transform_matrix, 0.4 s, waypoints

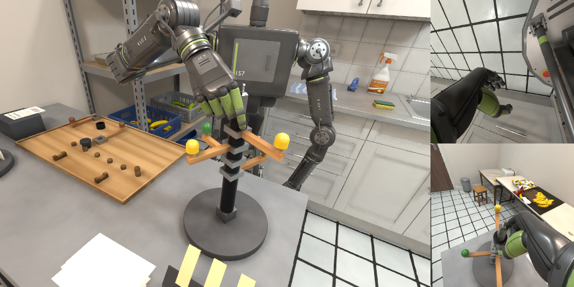R 556 -64 1151, -11 45 -88, 96 29 3, 17, tips 16 25 124, 15 69 125, 6 45 63, -10 43 55, -22 42 51. L 43 283 461, -87 5 -49, -47 -39 79, 50, tips 15 -14 125, 21 -79 126, 4 -80 125, -12 -80 122, -28 -82 109. Base. Camera 954 -92 1327, -86 -3 -51, -7 99 7
right matrix: -0.272 0.956 -0.106 0.556 0.842 0.290 0.455 -0.064 0.466 0.035 -0.884 1.151; gripper: 0.017; thumb: 0.016 0.025 0.124; index: 0.015 0.069 0.125; middle: 0.006 0.045 0.063; ring: -0.010 0.043 0.055; little: -0.022 0.042 0.051
left matrix: 0.160 -0.471 -0.868 0.043 -0.918 -0.395 0.045 0.283 -0.364 0.789 -0.495 0.461; gripper: 0.050; thumb: 0.015 -0.014 0.125; index: 0.021 -0.079 0.126; middle: 0.004 -0.080 0.125; ring: -0.012 -0.080 0.122; little: -0.028 -0.082 0.109
base: 0.000 0.000 0.000

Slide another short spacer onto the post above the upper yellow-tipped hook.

right matrix: -0.271 0.957 -0.107 0.556 0.843 0.290 0.454 -0.064 0.465 0.033 -0.885 1.151; gripper: 0.032; thumb: 0.016 0.015 0.124; index: 0.015 0.079 0.125; middle: 0.006 0.044 0.069; ring: -0.010 0.042 0.059; little: -0.022 0.041 0.054
left matrix: 0.159 -0.471 -0.868 0.043 -0.917 -0.396 0.046 0.283 -0.365 0.789 -0.495 0.461; thumb: 0.015 -0.014 0.124; middle: 0.004 -0.079 0.125; ring: -0.012 -0.079 0.122
